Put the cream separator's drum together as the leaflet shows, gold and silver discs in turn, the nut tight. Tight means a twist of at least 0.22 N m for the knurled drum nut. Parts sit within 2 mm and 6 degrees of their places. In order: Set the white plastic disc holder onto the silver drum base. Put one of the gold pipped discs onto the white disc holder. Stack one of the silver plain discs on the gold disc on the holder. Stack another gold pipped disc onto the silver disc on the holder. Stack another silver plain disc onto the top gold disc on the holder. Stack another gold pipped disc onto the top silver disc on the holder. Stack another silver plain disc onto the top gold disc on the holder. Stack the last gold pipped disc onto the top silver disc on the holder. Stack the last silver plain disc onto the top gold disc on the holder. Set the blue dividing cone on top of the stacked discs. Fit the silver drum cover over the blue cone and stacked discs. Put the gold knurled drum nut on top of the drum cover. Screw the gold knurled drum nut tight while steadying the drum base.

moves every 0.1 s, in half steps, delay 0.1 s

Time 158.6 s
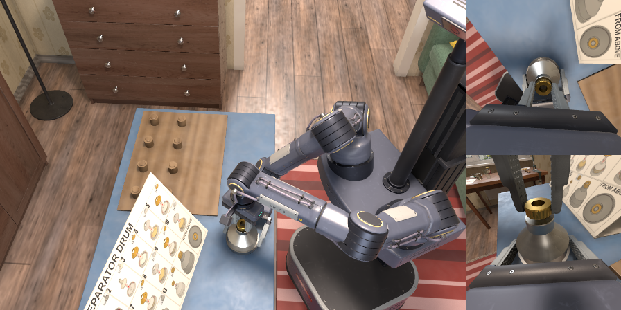C551 R508800403464542417408500540101e568710435 L509780405500600500435500576033e576722365

L501500503500616500500e492520494
L501500503500608500500
L501500503500572500500
L501500503500530500500
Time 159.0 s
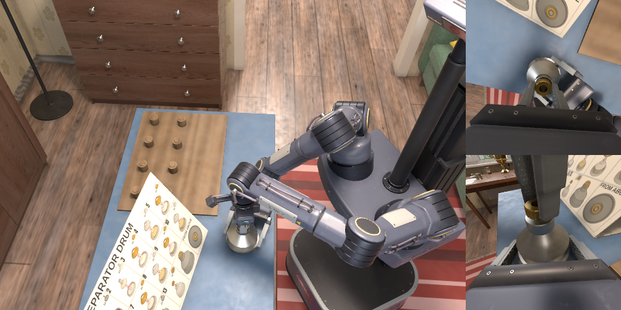C551 R508800403464542417408500540101e568710435 L509780405500600500510500600033e575726363

hold
hold
L501500503500500500510
L501500503500500500509
hold
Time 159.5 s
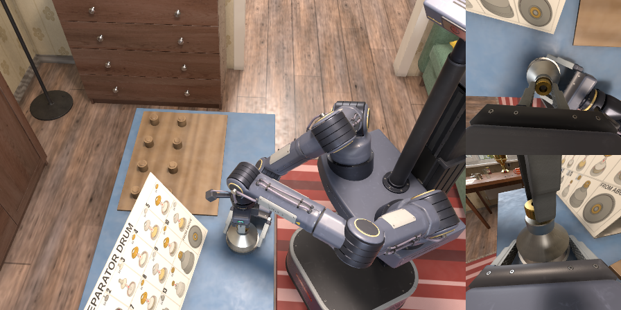C551 R508800403464542417408500540101e568710435 L509780405500600500512500599033e575726364

hold
L504502502500494500500
L504502502500454500500
L502500501500412500500e504488506
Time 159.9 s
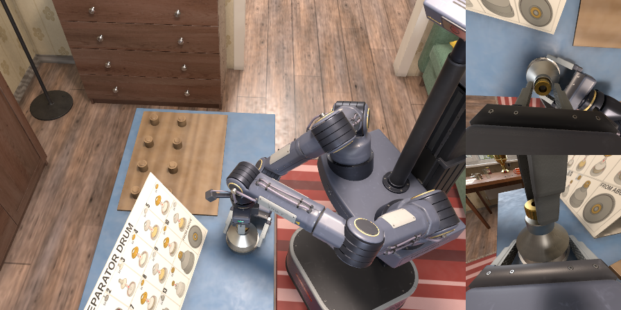C551 R508800403464542417408500540101e568710435 L509780406500600500499500600042e575725364

L502500501500390500500
L502502501500386500500
L502502501500384500500
L502500501500386500500e506482511
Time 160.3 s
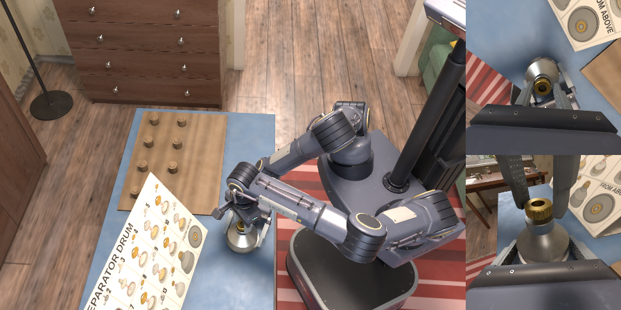C551 R508800403464542417408500540101e568710435 L508780406500600500421500561042e576721366

L502500501500384500500
L502500501500384500500
L503500499500386500500e506482511
L502502501500386500500
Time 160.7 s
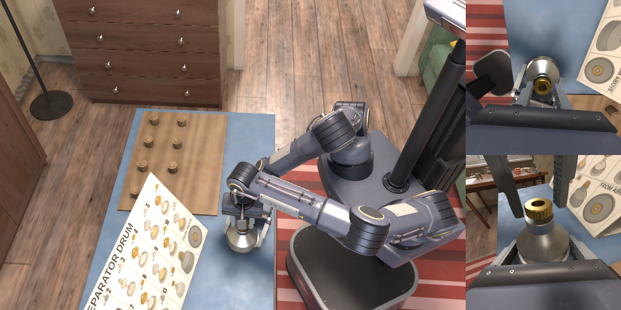C551 R508800403464542417408500540101e568710435 L508780406500600500401500484042e577718368

L503502499500384500500
L502500501500384500500e504482515
L504500502500388500500
L502502501500384500500
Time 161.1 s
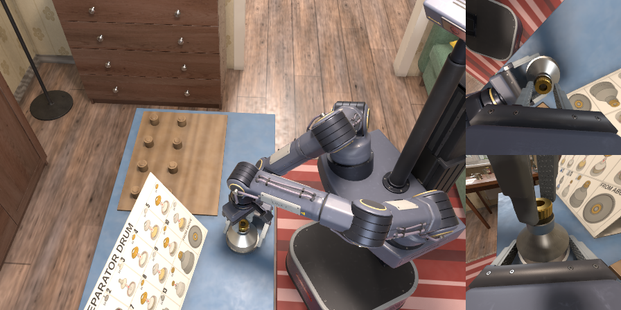C551 R508800403464542417408500540101e568710435 L509780406500600500445500416042e578714370

L502500501500384500500
L502502501500384500500e504486515
L502500501500384500500
L503502499500386500500
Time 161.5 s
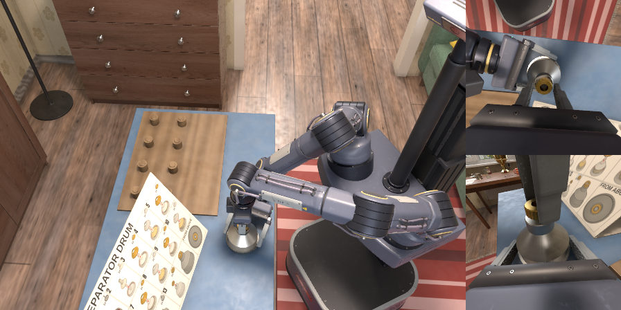C551 R508800403464542417408500540101e568710435 L508780406500600500516500401042e579711374

L502500501500386500500
L504502502500386500500
L502500501500386500500e505486518
L503500499500386500500
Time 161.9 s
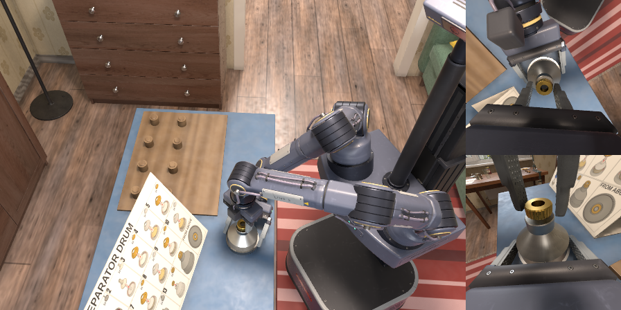C551 R508800403464542417408500540101e568710435 L509780406500600500583500445042e580707378

L502502501500388500500
L502502501499386502500
L502500501499386502500e506488520
L502500501500394500500
